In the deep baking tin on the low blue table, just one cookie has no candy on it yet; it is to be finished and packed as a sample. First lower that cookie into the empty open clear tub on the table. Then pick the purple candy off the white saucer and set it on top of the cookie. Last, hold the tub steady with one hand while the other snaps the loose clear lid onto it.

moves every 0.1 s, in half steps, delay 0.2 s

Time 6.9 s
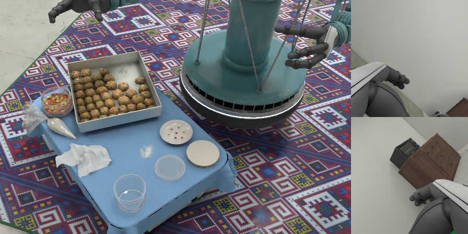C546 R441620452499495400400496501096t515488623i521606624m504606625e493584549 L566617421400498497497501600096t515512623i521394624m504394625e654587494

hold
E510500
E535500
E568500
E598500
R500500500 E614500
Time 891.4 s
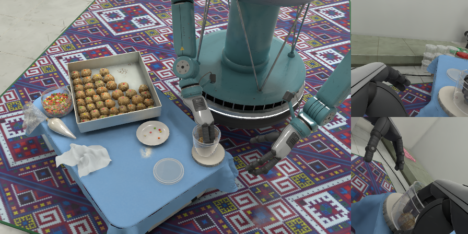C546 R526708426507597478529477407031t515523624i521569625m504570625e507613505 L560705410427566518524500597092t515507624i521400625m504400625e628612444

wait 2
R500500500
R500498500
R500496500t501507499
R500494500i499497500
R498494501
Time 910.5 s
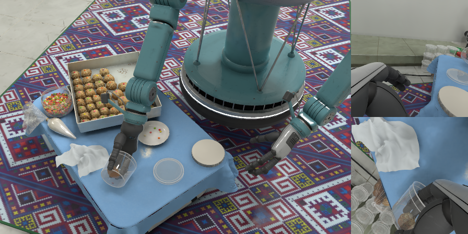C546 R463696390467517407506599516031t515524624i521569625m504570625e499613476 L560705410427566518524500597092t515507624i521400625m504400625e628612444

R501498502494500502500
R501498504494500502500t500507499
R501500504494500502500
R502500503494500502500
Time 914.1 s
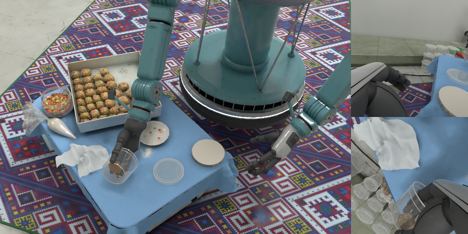C546 R464694392466499406500600499031t515524624i521569625m504570625e496614479 L560705410427566518524500597092t515507624i521400625m504400625e628612444

hold
hold
hold
hold
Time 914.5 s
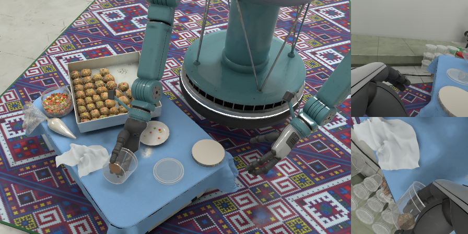C546 R464694392466499406500600499031t515524624i521569625m504570625e496614479 L560705410427566518524500597092t515507624i521400625m504400625e629612444

hold
hold
hold
hold
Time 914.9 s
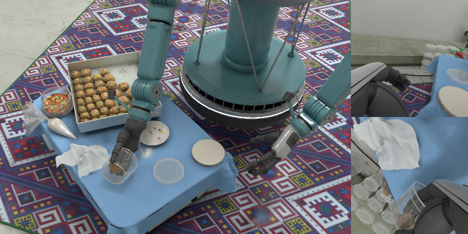C546 R464694392466499406500600499031t515524624i521569625m504570625e496614479 L560705410427566518524500597092t515507624i521400625m504400625e629612444

hold
hold
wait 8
R501500502498498501500
hold
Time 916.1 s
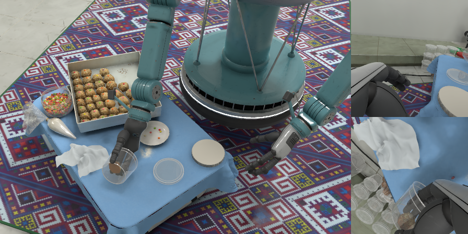C546 R464694392466499406500600499031t515524624i521569625m504570625e496614479 L560705410427566518524500597092t515507624i521400625m504400625e629612444

R500500503497500500500e490500503
Re488500501
R500498503497500502500
R501498502497500502500
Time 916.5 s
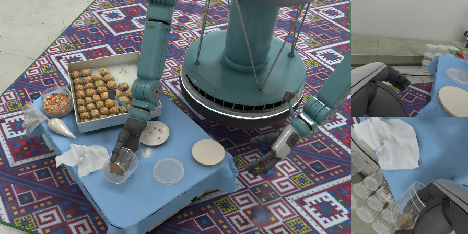C546 R464694393466498406500600498031t515524624i521569625m504570625e494614479 L560705410427566518524500597092t515507624i521400625m504400625e628612444

R501500502496500501500
hold
R500500503498500501500
R501498502497500502500e491500501
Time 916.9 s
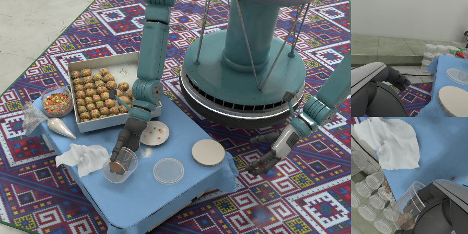C546 R464694393466495406499600495031t515524624i521569625m504570625e493614479 L560705410427566518524500597092t515507624i521400625m504400625e628612444

Re487498499
R500500503497500500500
R501500502496500501500
R501500502
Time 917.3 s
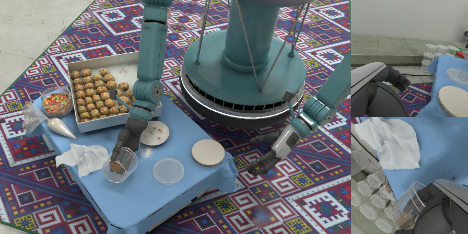C546 R465693393466493406498600493031t515524624i521569625m504570625e491613479 L560705410427566518524500597092t515507624i521400625m504400625e628612444

R500498500498500501500
hold
hold
hold
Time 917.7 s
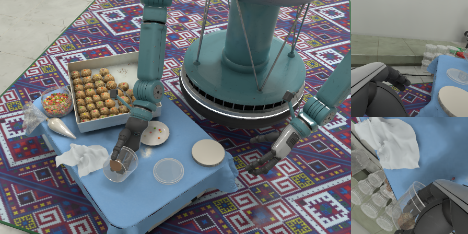C546 R465693394466491406497600492031t515524624i521569625m504570625e491613478 L560705410427566518524500597092t515507624i521400625m504400625e628612444

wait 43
Re506500498
Re513500498
hold
Re514502499
hold
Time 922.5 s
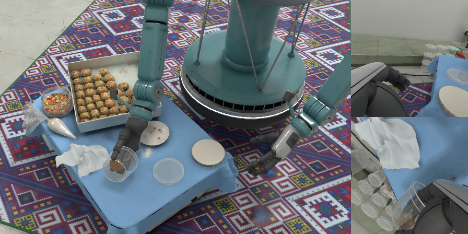C546 R465693394466491406497600492031t515524624i521569625m504570625e493613478 L560705410427566518524500597092t515507624i521400625m504400625e628612444

Re513500498
hold
R499498498504500499500
R497496492509500496500
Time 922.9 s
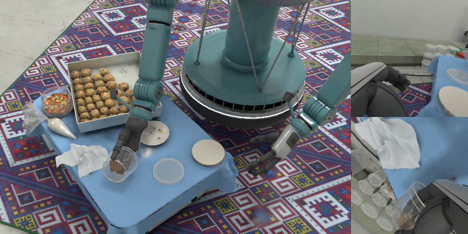C546 R465693394467491406497600492031t515524624i521569625m504570625e495614478 L560705410427566518524500597092t515507624i521400625m504400625e628612444

R497494490515500494500
R497492490520500493500
R499490491524500492500
R498492494527500490500
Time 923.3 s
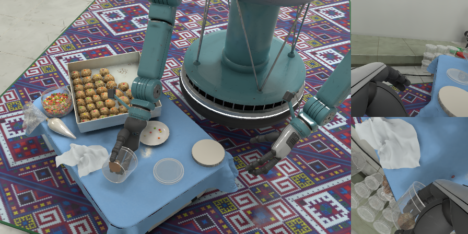C546 R464693392466502406501600502031t515524624i521569625m504570625e498614481 L560705410427566518524500597092t515507624i521400625m504400625e628612444

R498494494527500490500e526498491
R498496497529500492500e512498489
R497496500529500492500e502498489
R498498501526502491500e495498489
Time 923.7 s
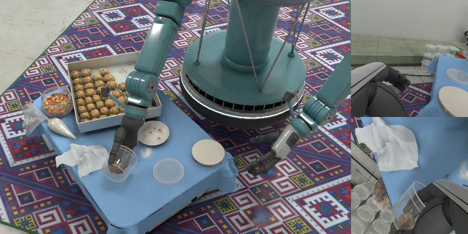C546 R464692391468523408508597522031t515524624i521569625m504570625e504614480 L560705410427566518524500597092t515507624i521400625m504400625e628612444

R500500500521502492500
R500502500518500494500
R502502499514498495500
hold
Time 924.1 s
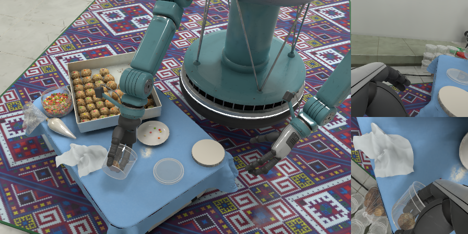C546 R463693391469540414513592538031t515524624i521569625m504570625e503613477 L560705410427566518524500597092t515507624i521400625m504400625e628612444

hold
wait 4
R503500500503498500500
R504500499504494499500
R507498500506490498500
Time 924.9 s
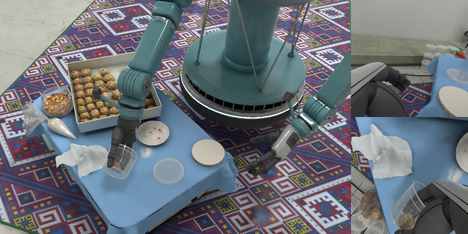C546 R464693391470543415514590541031t515524624i521569625m504570625e502613476 L560705410427566518524500597092t515507624i521400625m504400625e628612444

R508498501506486498500e477502509
R511498502509484499500e468504514
R511498502510480497500e465502510
R517498503510476497500e472500506
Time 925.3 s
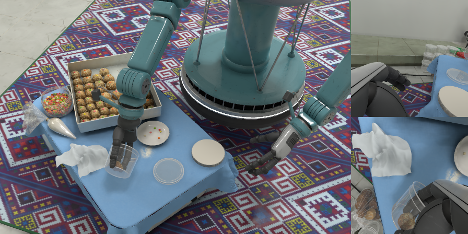C546 R466693391477547415511588546031t515524624i521569625m504570625e499614478 L560705410427566518524500597092t515507624i521400625m504400625e628612444

R520498503513470498500e476498501
R522498503516468498500e479498495
R524496499517466500500e481498491
R526496501516464501500e476498491
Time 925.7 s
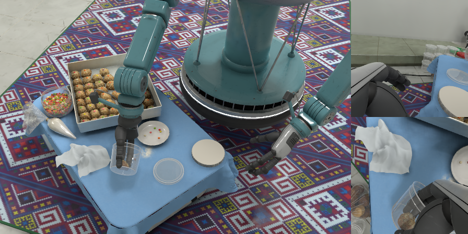C546 R470693392494555417503583555031t515524624i521569625m504570625e493613478 L560705410427566518524500597092t515507624i521400625m504400625e628612443

R527498503516464501500e477496489
R526498506517464503500e483496487
R528498504516464505500e488496484
R528500504516464505500
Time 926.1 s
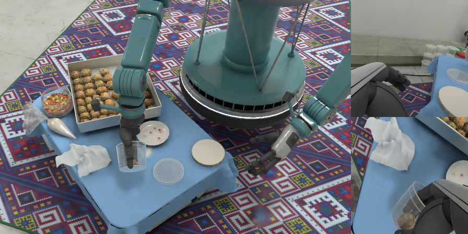C546 R476693393514565425487576564031t515524624i521569625m504570625e489613476 L560705410427566518524500597092t515507624i521400625m504400625e628612444

R529500506516464505500
R529498506515466507500
R529500509513466508500
R528500507513464508500
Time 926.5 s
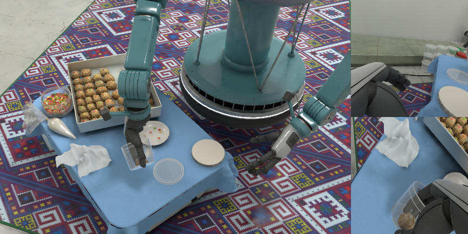C546 R483693395529574439467567566031t515524624i521569625m504570625e488612472 L560705410427566518524500597092t515507624i521400625m504400625e628612444

R529500509514464509500
R530500508513464511500
R529500509511464512500
R529502509510466510500
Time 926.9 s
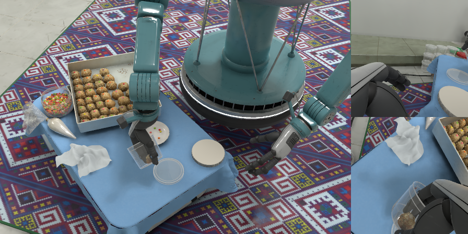C546 R490693397537581455446558561031t515524624i521569625m504570625e489611469 L560705410427566518524500597092t515507624i521400625m504400625e628612444

R528504512510466510500
R528504512509464513500
R529502513508464514500
R529502513507464512500
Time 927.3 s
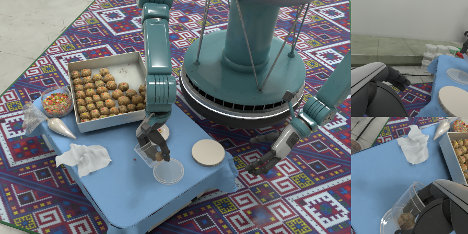C546 R496694400540587472427549548031t515524624i521569625m504570625e491611468 L560705410427566518524500597092t515507624i521400625m504400625e628612444

R527504513507466512500
R527504513505466514500e503500498
R527504513503464515500
R525504514503464515500
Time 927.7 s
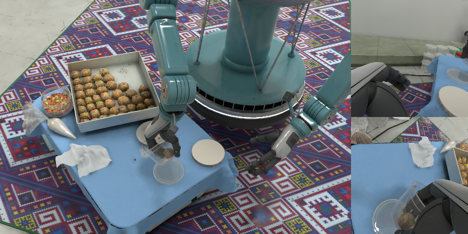C546 R501695403536592487413539530031t515524624i521569625m504570625e493611467 L560705410427566518524500597092t515507624i521400625m504400625e628612444

R526504516502464513500
R526504516502464513500
R525506517501466514500
R525506517499466513500
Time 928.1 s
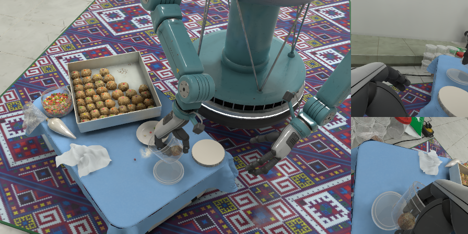C546 R507696407528596497404528506031t515524624i521569625m504570625e494611469 L560705410427566518524500597092t515507624i521400625m504400625e628612444

R523506518497464512500
R522504516497464512500
R522504516497464512500
R522506516497466512500
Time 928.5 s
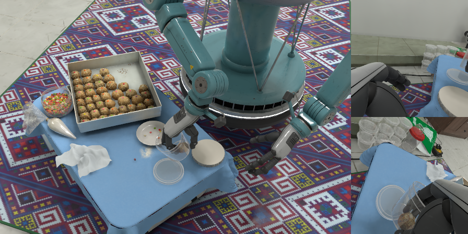C546 R511697410518598502404518480031t515524624i521569625m504570625e495612472 L560705410427566518524500597092t515507624i521400625m504400625e629612444

R520506517497466512500
R521506515494464512500e491502511
R519506516493464510500e487502512
R519506516493464510500
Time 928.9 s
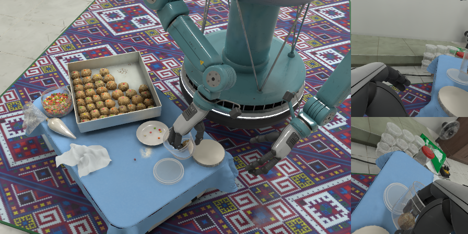C546 R515698414508600503411509456031t515524624i521569625m504570625e495613475 L560705410427566518524500597092t515507624i521400625m504400625e629612444

R519504516494464509500
R516506515493466508500
R515506514491466509500
R518506514491464509500
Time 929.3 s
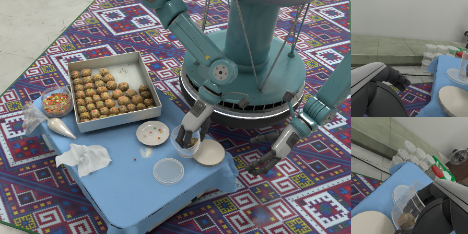C546 R519699417501600499426500433031t515524624i521569625m504570625e492614478 L560705410427566518524500597092t515507624i521400625m504400625e628612444

R517504513490464507500
R515504514491464504500
R515506514491464504500e478498504
R513506515491466504500
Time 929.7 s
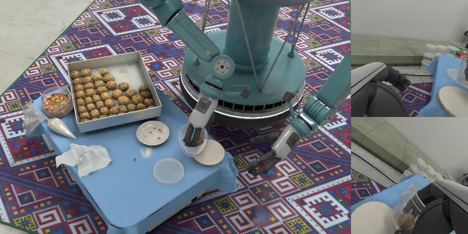C546 R522700419496600492445491417031t515524624i521569625m504570625e489614481 L560705410427566518524500597092t515507624i521400625m504400625e628612444

R514506512491466504500
R513508511492464503500
R514510509491464501500
R513510511491466501500
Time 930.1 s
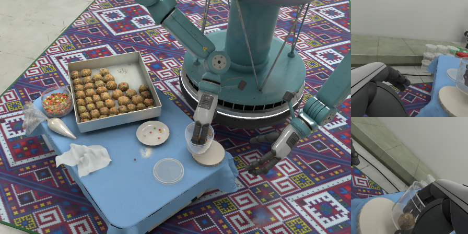C546 R526701422496599484469484406031t515524624i521569625m504570625e485613482 L560705410427566518524500597092t515507624i521400625m504400625e628612444

R513510511491466501500
R513510508493468500500
R510508507494470499500
R510506507496474498500
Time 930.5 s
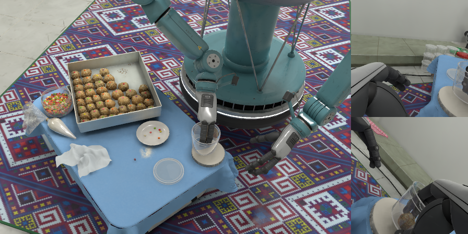C546 R529703424499597477494477403031t515524624i521569625m504570625e482612482 L560705410427566518524500597092t515507624i521400625m504400625e628612444

R508506504497478500500
R508506504497482500500
R505504504497486500500
R502502503499488498500
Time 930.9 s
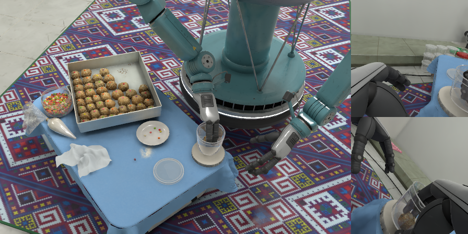C546 R531705425504597475512474404031t515524624i521569625m504570625e480612481 L560705410427566518524500597092t515507624i521400625m504400625e628612444

R501500502500492500500
R503500500500496500500
hold
hold
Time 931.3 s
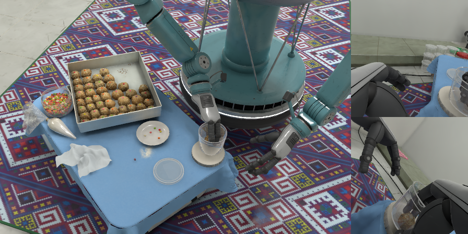C546 R532705426506596474519474405031t515524624i521569625m504570625e479612480 L560705410427566518524500597092t515507624i521400625m504400625e628612444

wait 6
R498502501
R500504503
R500506503
R501506502
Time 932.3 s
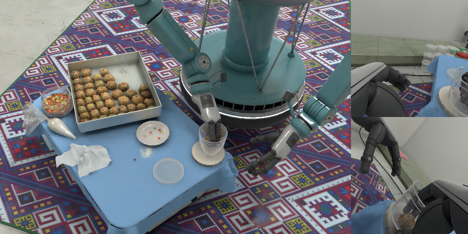C546 R532706426506596474519473405031t515524624i521569625m504570625e480612480 L560705410427566518524500597092t515507624i521400625m504400625e628612444

R500508500
R500508500
R500506500
hold
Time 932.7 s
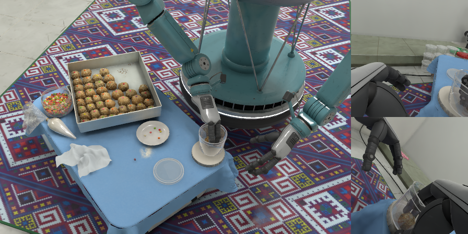C546 R532707426506596474519473405031t515524624i521569625m504570625e481612480 L560705410427566518524500597092t515507624i521400625m504400625e628612444

R500502500
R500502500
R500502500
hold
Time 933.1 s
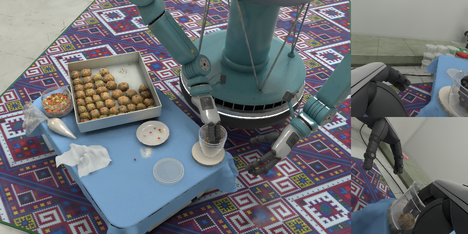C546 R532708426506596474519473405031t515524624i521569625m504570625e482612480 L560705410427566518524500597092t515507624i521400625m504400625e628612444

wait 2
Rt500504500i500498500m500498500
Rt500501500i500499500m500499500
Rt500499500i500501500m500501500
Rt500498500i500502500m500502500
Rt500498500i500503500m500503500
Rt500497500i500503500m500503500
Ri500503500m500503500
hold
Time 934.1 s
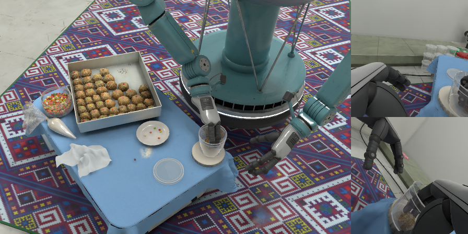C546 R532708426506596474519473405038t515521625i521573626m504573626e482612480 L560705410427566518524500597092t515507624i521400625m504400625e628612444

Ri500501500
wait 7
R500496500
R498492501
R498490501
R497490500
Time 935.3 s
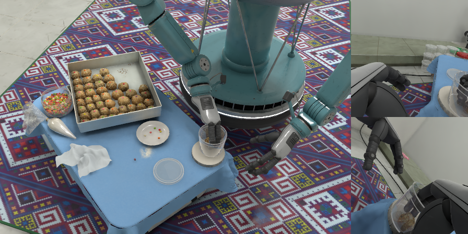C546 R532707426506596474519473405040t515519625i521574626m504575626e481612480 L560705410427566518524500597092t515507624i521400625m504400625e628612444

R497492500
R496494498
R499496496
R501498492
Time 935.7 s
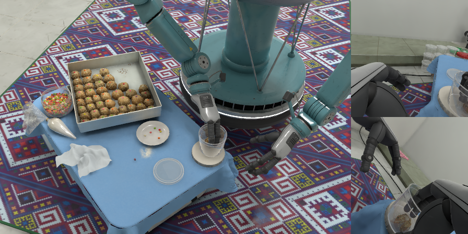C546 R531705426506596474519473405040t515519625i521574626m504575626e479611481 L560705410427566518524500597092t515507624i521400625m504400625e628612444

R503500490
R501500492
R501500492
R502500489
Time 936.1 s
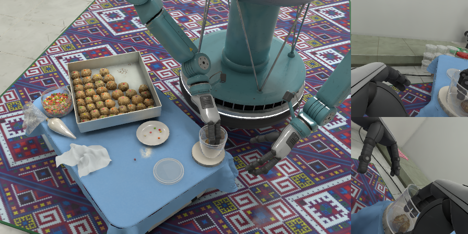C546 R531705424506596474519473405040t515519625i521574626m504575626e479611480 L560705410427566518524500597092t515507624i521400625m504400625e628612444

R503500488
R503500488
R503500488
R502500489
